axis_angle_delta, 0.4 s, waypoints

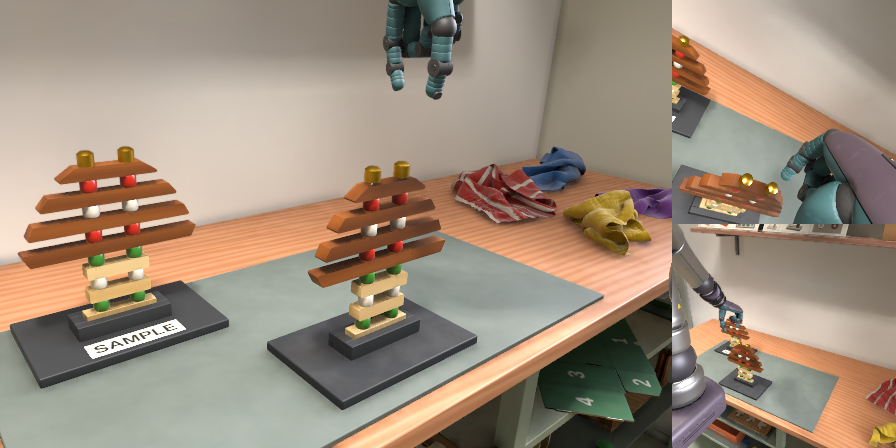R 417 107 345, 0 1 -100, 96 -26 -1, 32, tips 14 14 124, 15 79 125, 7 44 74, -10 40 66, -21 39 59. Base. Camera 29 537 394, 71 -62 -33, -64 -77 4

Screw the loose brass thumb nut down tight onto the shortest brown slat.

done
